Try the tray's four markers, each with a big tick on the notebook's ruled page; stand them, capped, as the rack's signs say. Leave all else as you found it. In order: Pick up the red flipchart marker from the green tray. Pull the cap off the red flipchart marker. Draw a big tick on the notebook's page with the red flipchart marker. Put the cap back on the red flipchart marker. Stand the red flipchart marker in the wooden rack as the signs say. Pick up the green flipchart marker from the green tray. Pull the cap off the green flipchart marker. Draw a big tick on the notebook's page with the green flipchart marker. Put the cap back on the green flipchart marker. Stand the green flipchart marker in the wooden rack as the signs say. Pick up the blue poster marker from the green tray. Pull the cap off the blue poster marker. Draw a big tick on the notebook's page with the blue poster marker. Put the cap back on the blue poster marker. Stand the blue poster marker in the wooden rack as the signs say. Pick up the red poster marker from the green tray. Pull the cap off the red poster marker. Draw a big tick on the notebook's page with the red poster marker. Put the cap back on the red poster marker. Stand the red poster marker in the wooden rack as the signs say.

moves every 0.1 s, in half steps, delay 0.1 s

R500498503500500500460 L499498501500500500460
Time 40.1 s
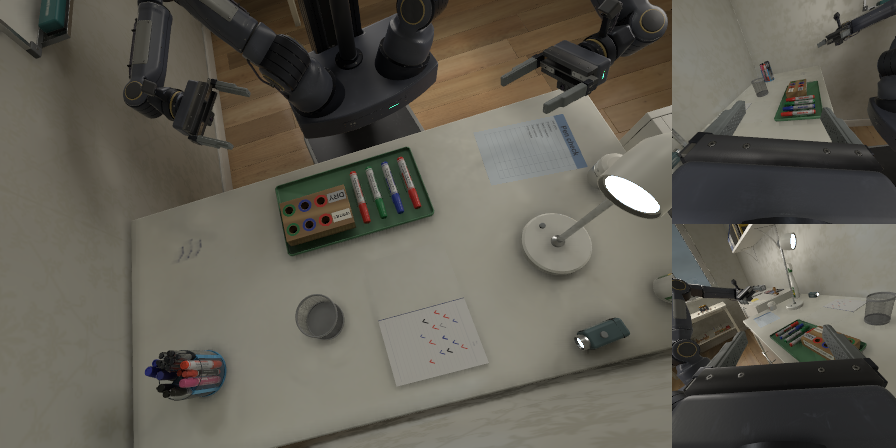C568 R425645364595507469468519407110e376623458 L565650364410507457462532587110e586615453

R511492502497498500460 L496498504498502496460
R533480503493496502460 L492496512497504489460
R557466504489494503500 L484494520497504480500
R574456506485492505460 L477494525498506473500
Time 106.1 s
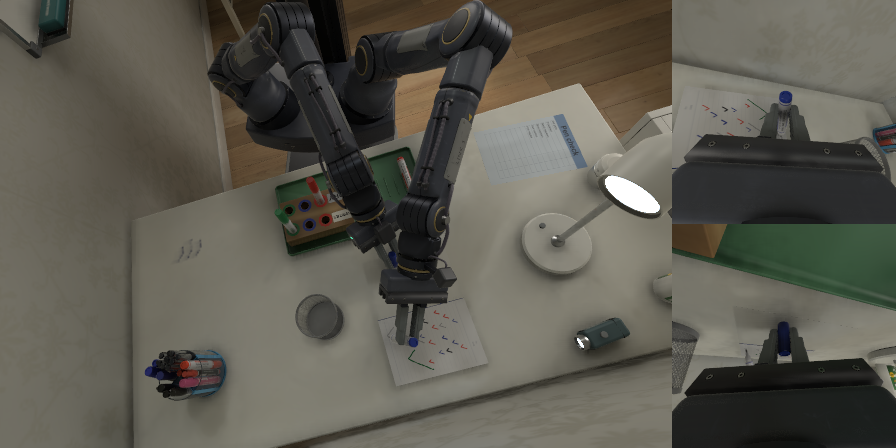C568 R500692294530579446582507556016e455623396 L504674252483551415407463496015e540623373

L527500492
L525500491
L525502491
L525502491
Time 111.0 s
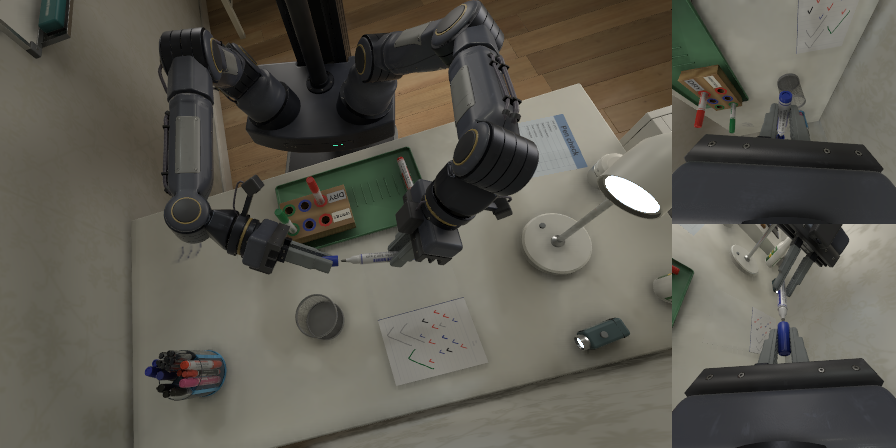C568 R474641282590535472513420441016e414613376 L498643285450583477508478403015e535621371

L465494500
L465494500e488504489
R499498504 L462494500e488506489
L463494501
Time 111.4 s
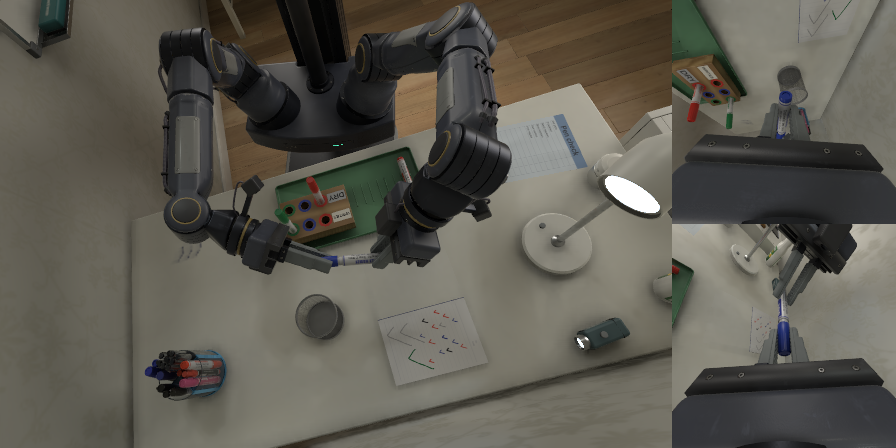C568 R474641282589535472513420441016e414613376 L491643284450584477509478403015e532621370

L460492501499502501500
L466494501
L476496502
L490498505
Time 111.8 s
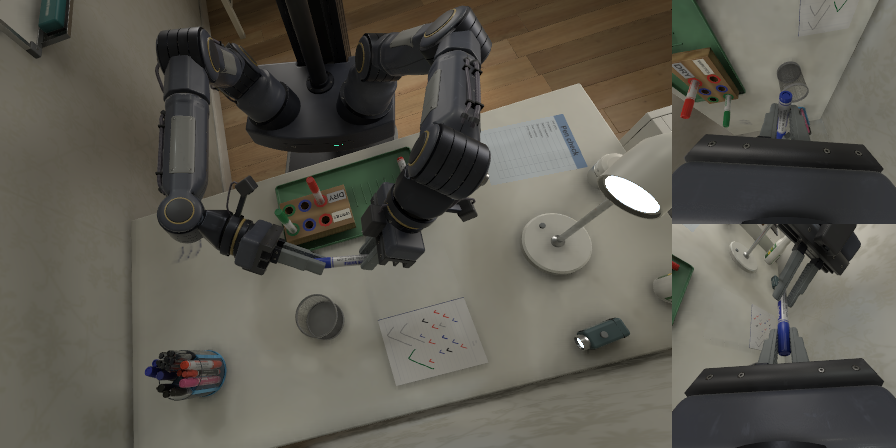C568 R471641281589535471512420441016e413613377 L488642284452584477509478403015e531620369

L503498506
L511500505
L516500504
L511500502
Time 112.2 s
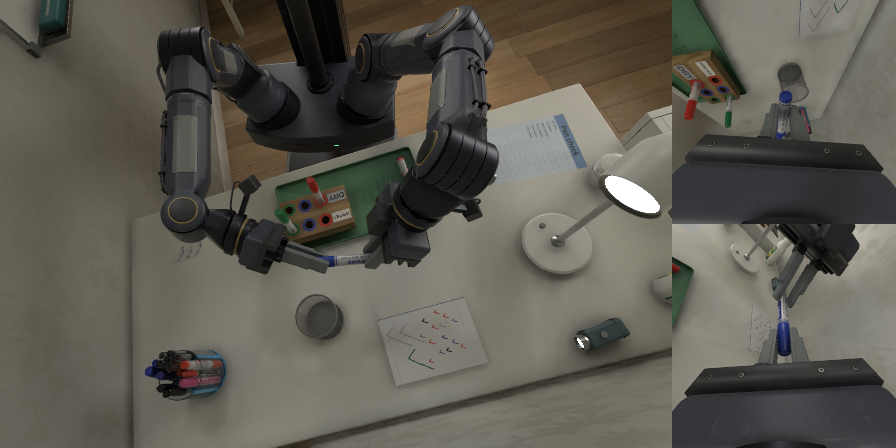C568 R474641282589535472513420441016e414613377 L491642284450584477508478403015e533621370

hold
hold
hold
L501498501500500500514
hold
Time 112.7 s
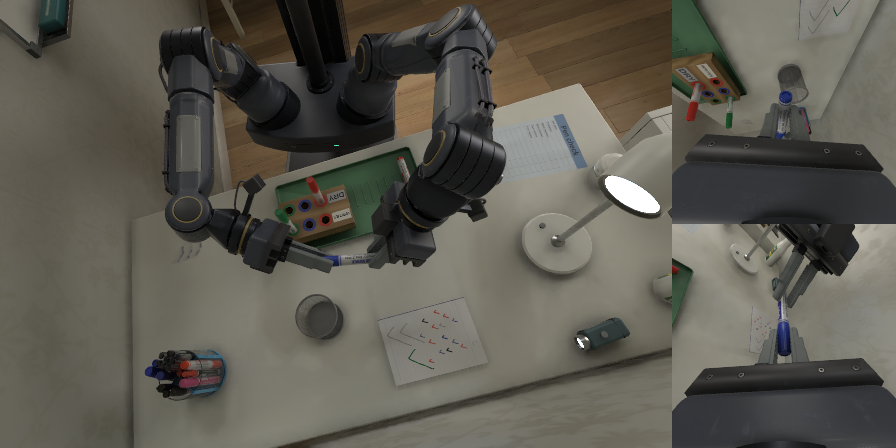C568 R475641282589535472513420441016e414613377 L491643284450584477508478403015e533621370

hold
hold
hold
hold
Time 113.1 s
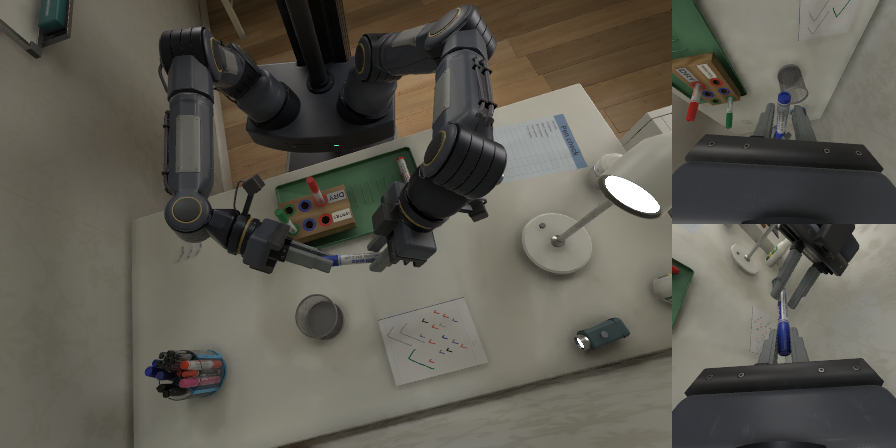C568 R474641282590535472513420441016e414613376 L492642284450584477508478403029e533621370

R484496502 L513500504
R459494500 L538504506
R445494509495496506500 L558508514500496500500
R451498523488488516500 L566512529501488501500
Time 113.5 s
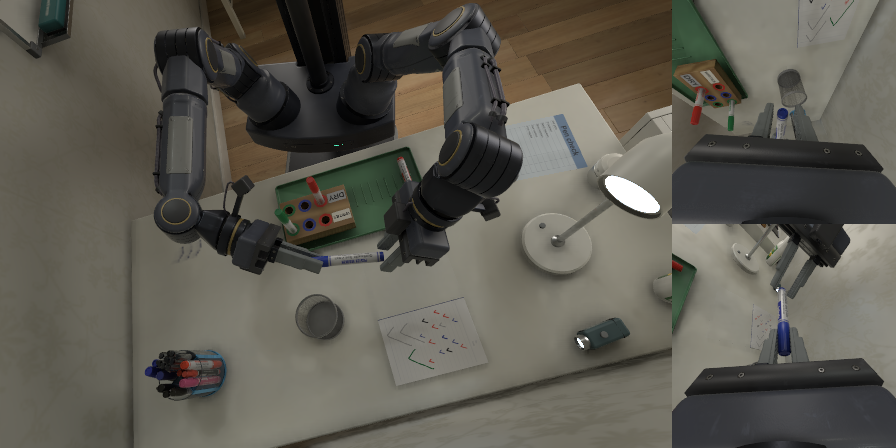C568 R467640282589536473515420442016e410612377 L499644285450584477509479403029e536621373

R463502531481482523500 L552514541503478503500
R471504528480478525500 L521516542504468501500
R478506520481478526500 L493518540506462503500
R476508513480478527500e513508493 L484518534506460503500
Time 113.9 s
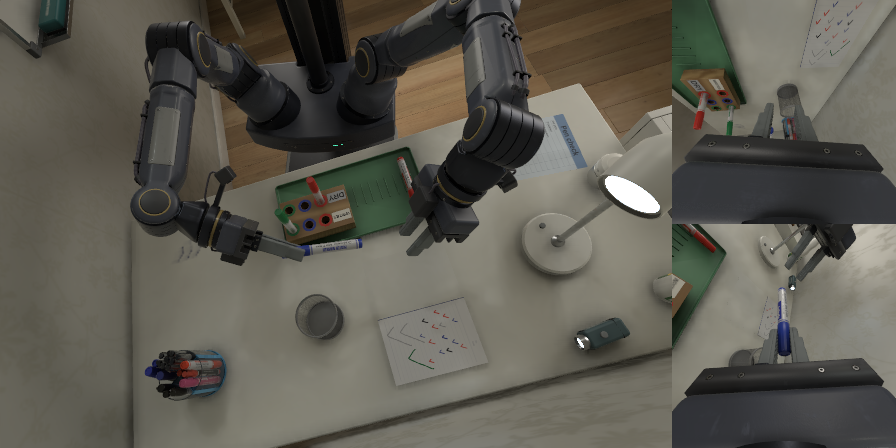C568 R461641288585548480537417458016e409611378 L505648293455583469531482407029e543613388

R478506512480480525500 L487516532506462503500
R478506509480480525500 L485514530506462503500
R479504511480480525500 L487514532506464503500
R478506512480478527500 L488516536506462503500
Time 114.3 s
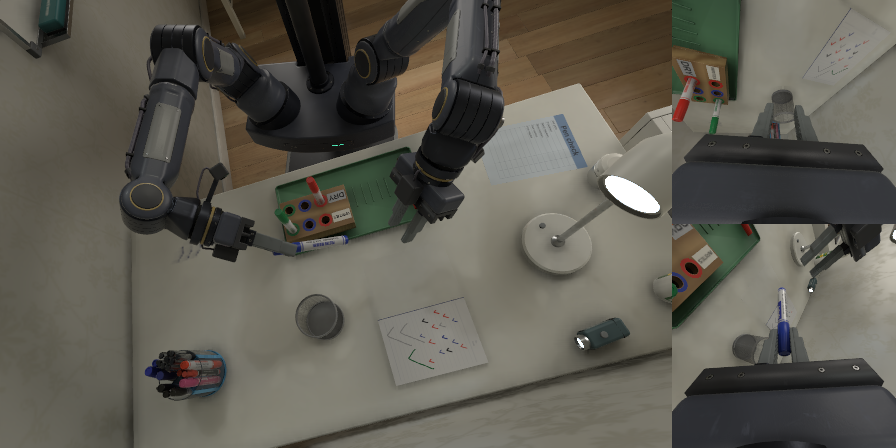C568 R456643289577561484557421478016e411612377 L502652299463584461556487418029e540606400

R479504519480478527500 L490514543506462503500
R484504523480478525500 L493514548506462503500
R485504527480480525500 L496514554506462503500
R487504534478480526500 L500516561506462503500
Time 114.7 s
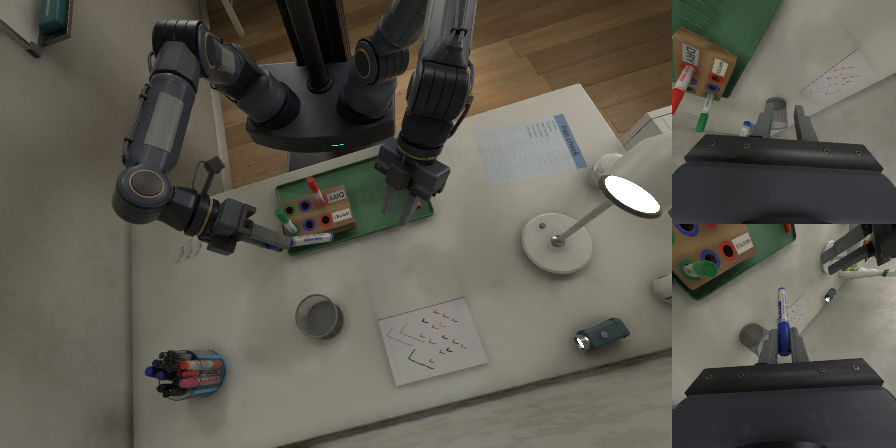C568 R453644294567573485574433500016e412609381 L501655309473585455578491438029e534600412

R490504540480480525500 L503514569506464503500
R493504545481480526500 L507516578506462503500
R496504551481480526500 L508516585506462503500
R496504557480480525500 L513516592506464503500
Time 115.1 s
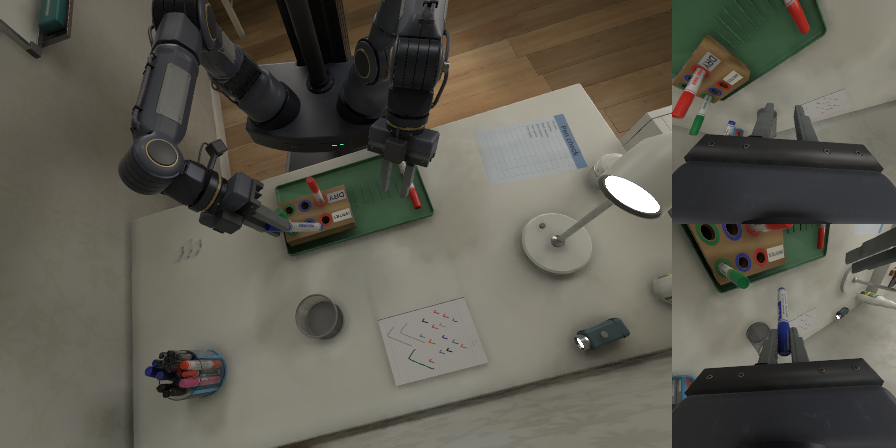C568 R451646303554582483584450521016e415603392 L503659326485586452592495462029e525595430

R498504561480478525500e509470569 L514516593506464503500e433496591
R499502565480478527500 L513520597506462503500
R501502566481480526500 L514528590506462503500
R501502566481480526500 L512536580506462503500
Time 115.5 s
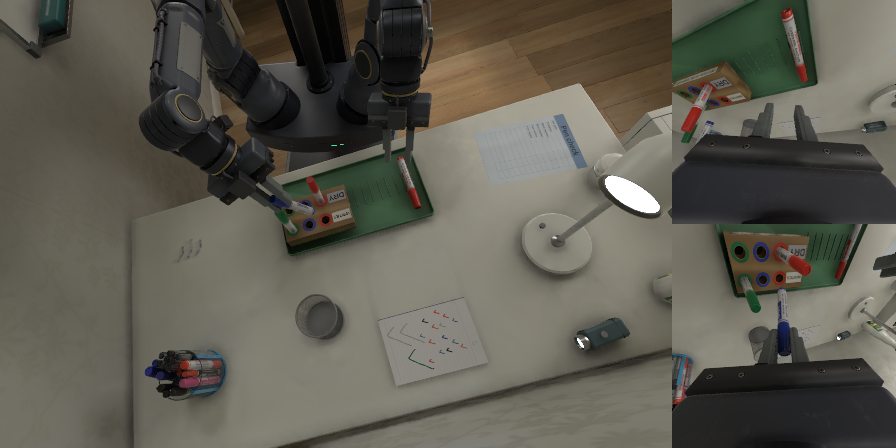C568 R451647317541588477586471541016e415596407 L506664345497588452599498489029e511596450

R500508558484480526500 L510550559507462504500
R500516547489480526500 L507566534507464504500
R501530525501482525500 L505570515507468501500
R503540500515486522500 L502556507504474501500
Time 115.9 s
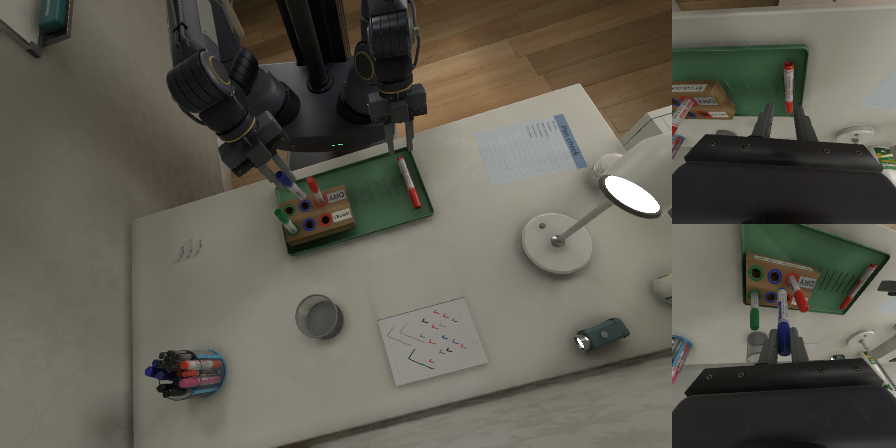C568 R451650326527593475583491555016e415594416 L507677354507590457599500516029e503596452

R504544484522490518500 L500536503501484501500
R505538483522494512500 L500514500
R504524490513496507500
L499498501500500500500
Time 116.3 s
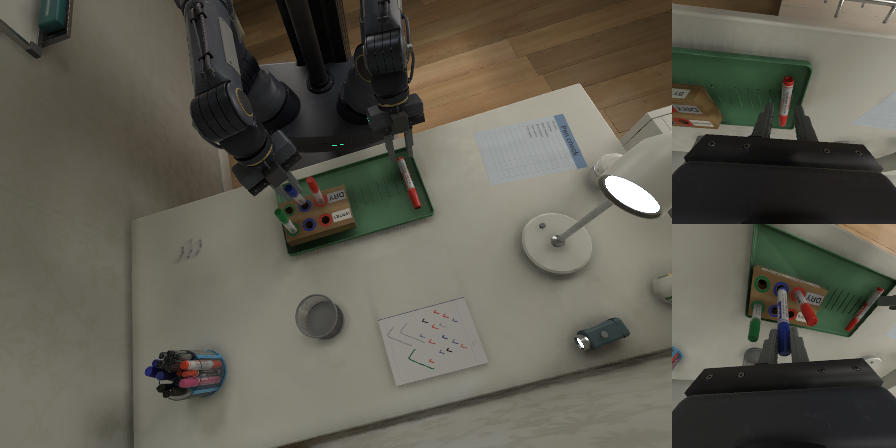C568 R452658323518598490580491559016e423599405 L508682354509590458597501523029e502595449

hold
hold
hold
R499508501 L501518499
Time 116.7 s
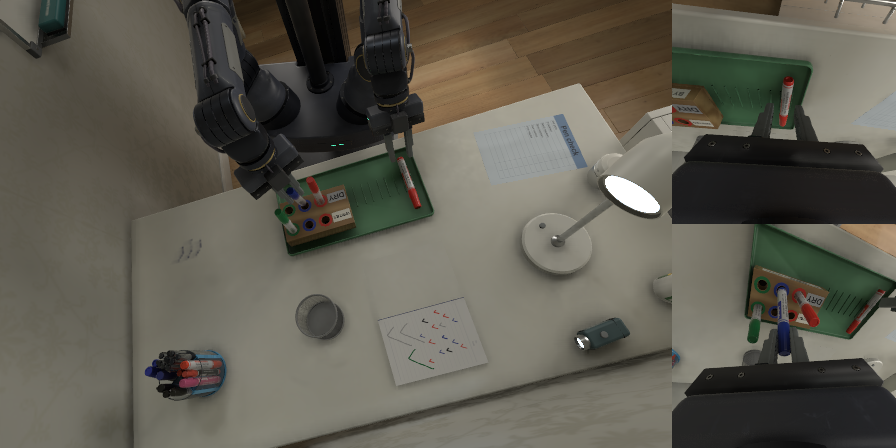C568 R453659323518598490580491559016e423599405 L508682354509591459597501524029e502595449

R500516503e509502503 L503538494
R501514499 L503540491
R501506496499500499500 L503534494
R497504503491500497500 L501526496
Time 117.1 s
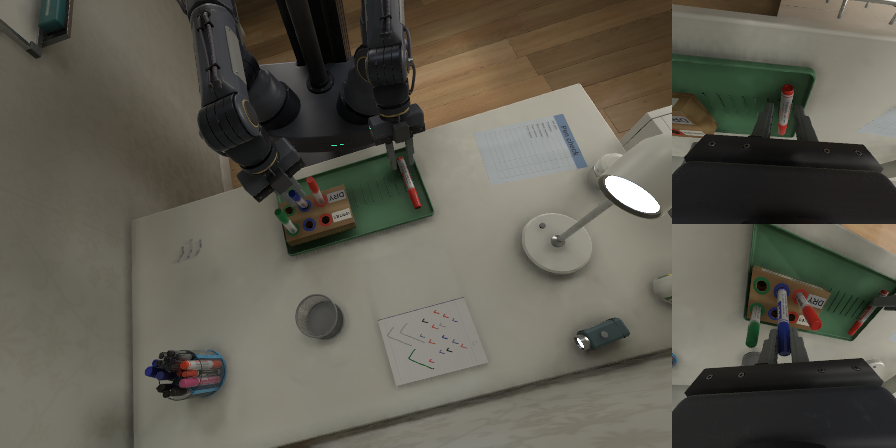C568 R453661322518598490580491559016e424600405 L508690352509591459597501524029e504593442

R493504516483500495500 L500520497
R492504526471500492500 L499512499
R491506527470500491500
R493504519481500493500
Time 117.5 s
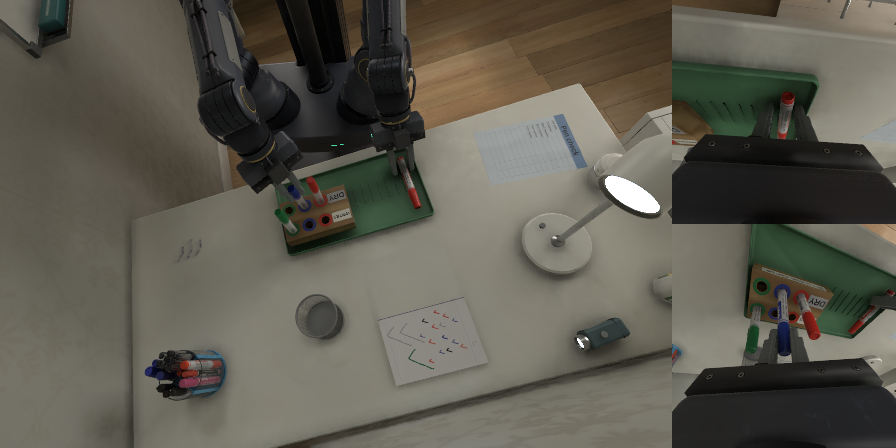C568 R451663327523593473580497560016e417595417 L508693352509591459597501524029e505593438

hold
hold
hold
R499508507494500500500 L500498503500500500471
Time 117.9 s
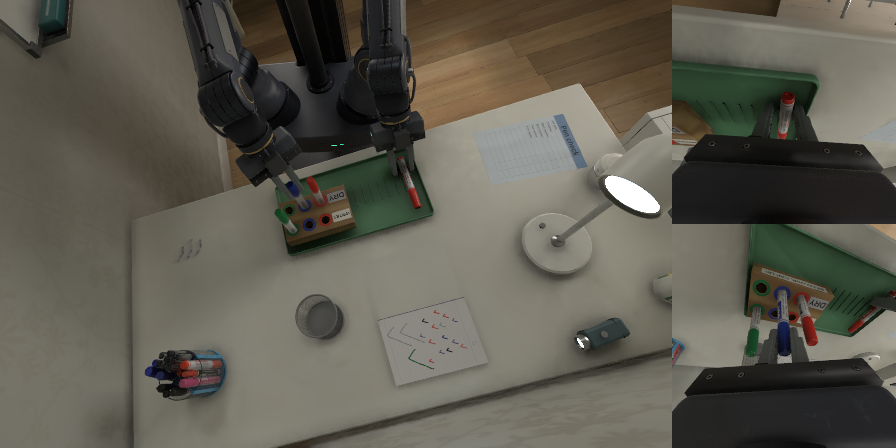C568 R451663327524593471580498560016e416594418 L508693352509591459597501524029e505593438

R498520511489500498500
R497520509
R499516504497500497510
R499508501500500500509
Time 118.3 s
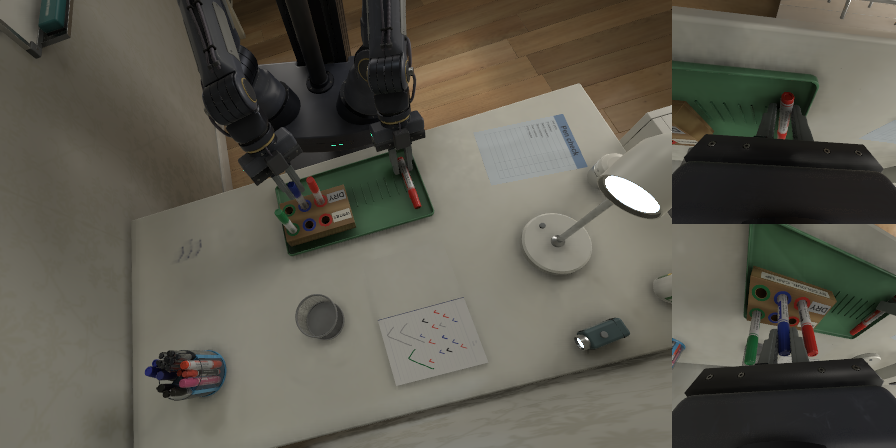C568 R451667329526591466580500560016e414593421 L509693352509591459597501524016e505593439

hold
hold
R500496503 L499496501
R500486503501502499500 L499486501500502500500
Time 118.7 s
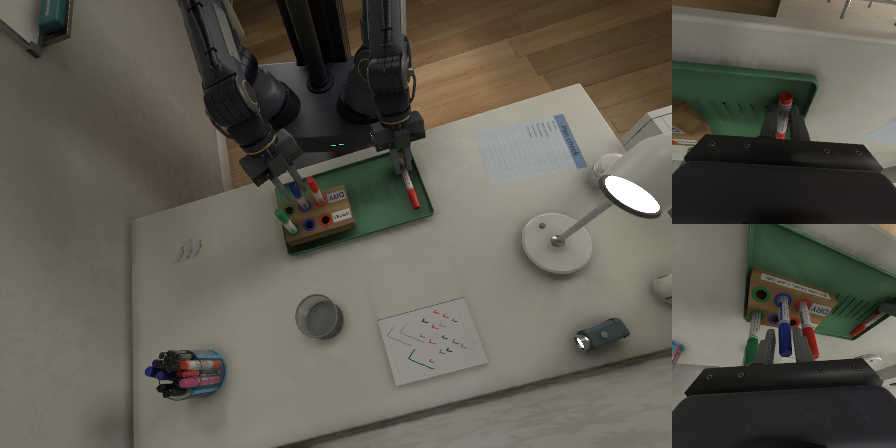C568 R451667329525591467580500560025e414593421 L508693352509591459597501524015e505593439

R501470501 L499470504500504500500
R501444501503504494500e496498507 L496442507499508499500
R500426500507508490509 L495422506497512497500
R500434486512512484500 L491420486497522497500e505508532
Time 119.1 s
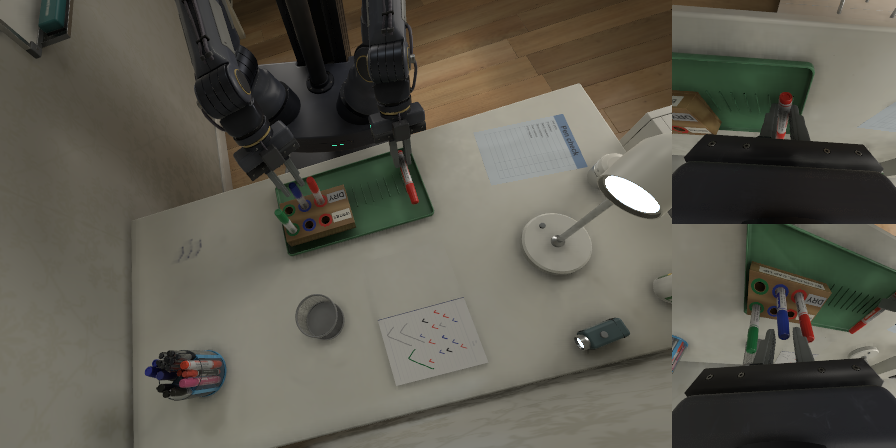C568 R451657329528591468582495557025e413593422 L508682353508590457598500518015e504595448

R502452469518516478500 L489430462497532497500
R504468460520520475500 L487448447494536497500
R504478460520520475500 L486466442494536497500
R506480462519520474500 L484472441494538497500
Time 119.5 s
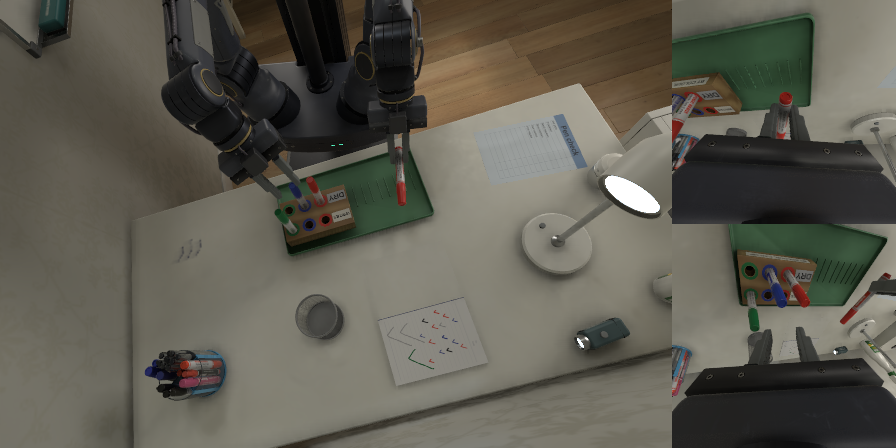C568 R452649321539589477586473543034e414595412 L505670343498589454600498493015e512594444

R504480460520520473500 L484472441494540497500
R503480462519518474500 L486472445493538496500
R502480463519518474500 L486472448493538496500
R503480465519520474500 L486472448494538497500
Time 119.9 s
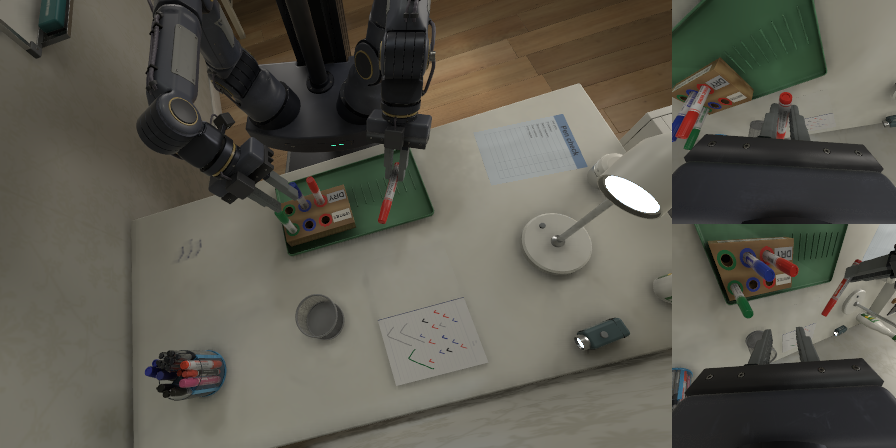C568 R453645312553583483584451525034e414599400 L502664330486587453593495464015e523595433

R505482463520520475500 L486474448493538499500
R503486462520520475500 L486474448493538499500
R503488462519520474500 L486472448493538496500
R502490463519520474500 L486474451493536496500
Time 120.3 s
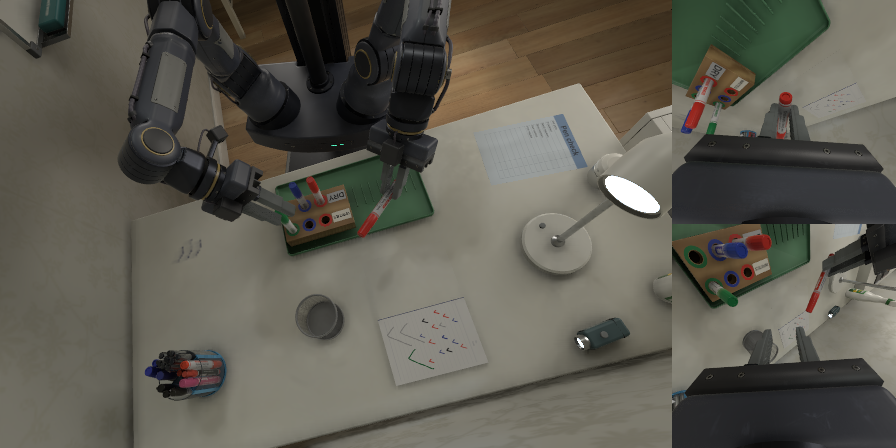C568 R454642303566574486575434504034e412603390 L499659318474585455579491439015e530597421

R502492463519520474500 L486474451494536497500
R503494459520520473500e494528456 L486472448494538497500
R503496459519518474500 L486472448494538497500
R502498460519520474500 L486472448494538497500
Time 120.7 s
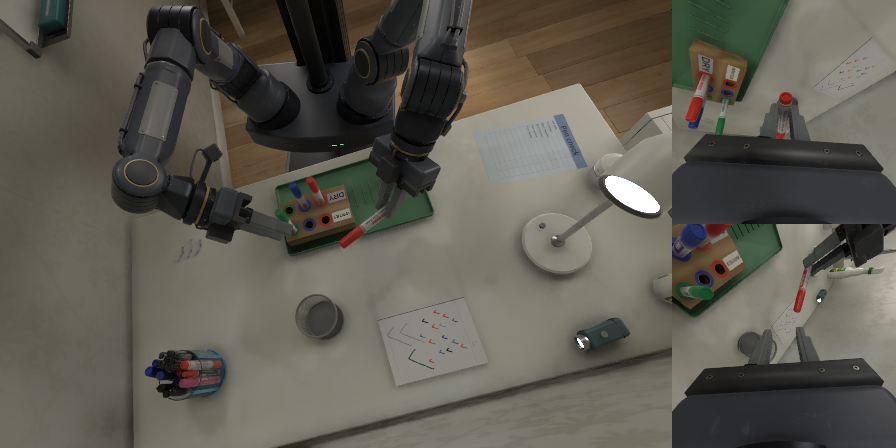C568 R455641294577562486560422483034e411609381 L496653307464584460558487420015e537602406

R502498460519520474500 L484472450494538497500
R502498460520520475500 L484472450493538496500e516544416
R503500462520520475500 L486472448493538496500
R506500467519520474500 L486470445493538499500
